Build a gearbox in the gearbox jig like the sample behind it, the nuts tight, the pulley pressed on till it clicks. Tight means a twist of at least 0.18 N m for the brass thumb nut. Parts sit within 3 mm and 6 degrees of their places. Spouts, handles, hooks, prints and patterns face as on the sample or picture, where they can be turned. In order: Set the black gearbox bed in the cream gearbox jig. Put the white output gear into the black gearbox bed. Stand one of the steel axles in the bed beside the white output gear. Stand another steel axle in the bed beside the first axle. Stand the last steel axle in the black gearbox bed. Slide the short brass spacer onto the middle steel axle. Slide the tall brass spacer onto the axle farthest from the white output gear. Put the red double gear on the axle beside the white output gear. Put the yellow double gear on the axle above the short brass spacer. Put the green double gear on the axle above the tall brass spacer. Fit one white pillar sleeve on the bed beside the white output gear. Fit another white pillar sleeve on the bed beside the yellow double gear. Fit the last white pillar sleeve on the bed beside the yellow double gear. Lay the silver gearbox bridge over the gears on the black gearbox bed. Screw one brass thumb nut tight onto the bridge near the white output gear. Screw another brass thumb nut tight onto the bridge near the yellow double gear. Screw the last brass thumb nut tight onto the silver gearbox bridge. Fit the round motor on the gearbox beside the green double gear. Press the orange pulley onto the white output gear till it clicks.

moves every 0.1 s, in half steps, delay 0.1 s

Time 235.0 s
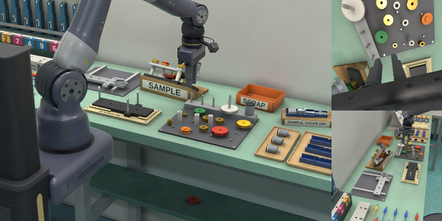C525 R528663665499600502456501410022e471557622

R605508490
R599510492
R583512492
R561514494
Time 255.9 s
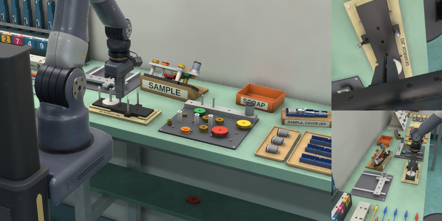C525 R467677669500600501456501410004e448550624

R503504495
hold
R502504493
hold
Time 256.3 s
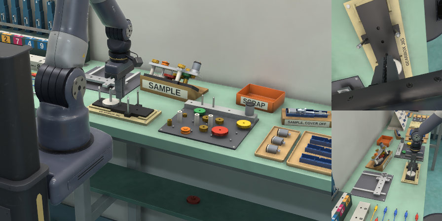C525 R468678669499600502456502410004e448550623

R500506492
hold
R498506492
R496504493
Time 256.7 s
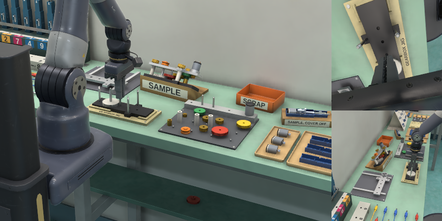C525 R468678669500600503456502410004e448550623

R496506493
R495506495
hold
R495506497
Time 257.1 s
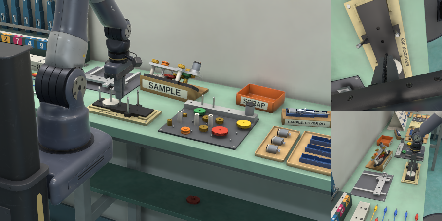C525 R467678669501600503456503410004e447550623

R496506499
R498506499
R499506498
R502504499
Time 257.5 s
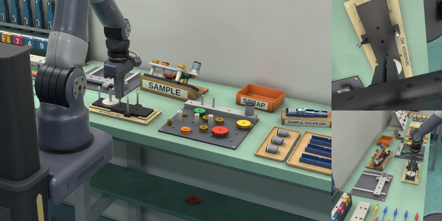C525 R467678669501600502456502410004e447550624

R504504501
R504506499
R506506498
R506504498
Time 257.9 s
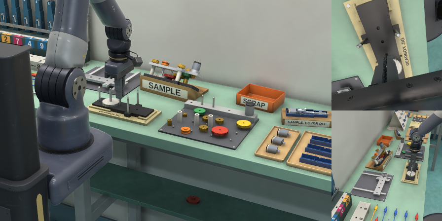C525 R467678670499600501456501410004e448550624

R505504496
R507504494
hold
R504504493
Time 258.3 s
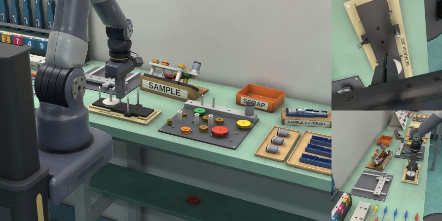C525 R468678670499600502456501410004e448550624

R504504491
R503506489
hold
R501506489
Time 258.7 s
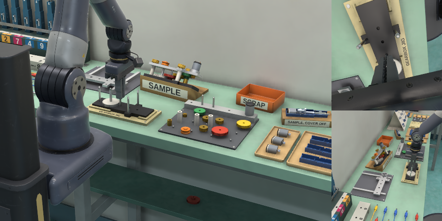C525 R468678669499600503456502410004e448550623

R499506490
hold
R497506490
hold
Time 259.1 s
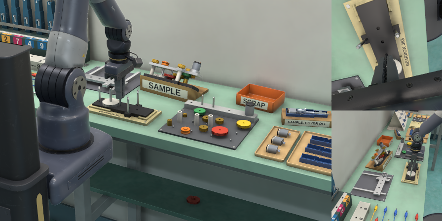C525 R468678669500600503456503410004e448550623

R496506493
hold
R496506495
R497506497
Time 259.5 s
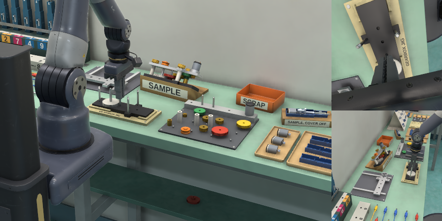C525 R467678669501600503456503410004e447550623

hold
R499506496
hold
hold
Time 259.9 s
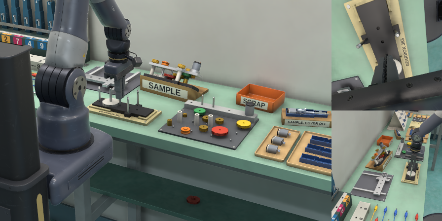C525 R467678669500600502456502410004e448550623

R499504496499502502500
R499504496499506502500
R497506497498504501500
R499506496498496501500
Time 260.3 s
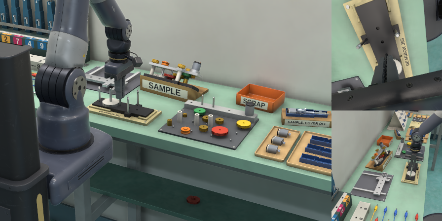C525 R468678669500600502454502411004e448550623

R499506496501492502500
R499504496
R497504497498502501500
R497506497498506501500
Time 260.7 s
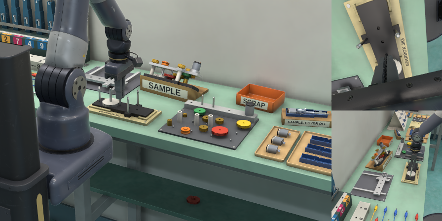C525 R468678669500600503457502410004e448550623

R499506496
R499504496499500502500
R498504499498494501500
R498506499
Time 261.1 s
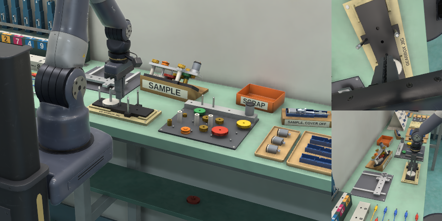C525 R467678669500600502455502411004e448550623

R499506496500500500500
R499506498501506502500
R500504500499506502500
R501504498498500501500
